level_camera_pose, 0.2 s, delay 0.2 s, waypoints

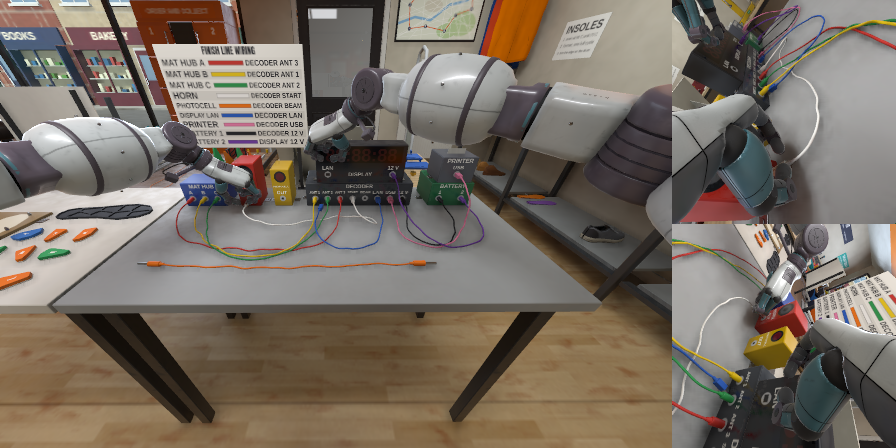R -27 215 695, 2 86 52, -99 -7 15, 6, tips 24 39 133, 27 77 135, 9 54 93. L -312 358 679, 0 95 31, -99 4 -13, 6, tips 25 -39 133, 26 -78 135, 9 -54 92. Base. Head 0 33. Camera 398, 0 55 84, 100 0 0
R493554424502586552401493515006t500500500i500500500m500500500 L422589420500595531401504487006t500500500i500500500m500500500 B500500500 E500500

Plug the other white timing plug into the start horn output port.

R493553424502586552401493514006i499500500m500499500 L422594420499595530401504487006i499500500
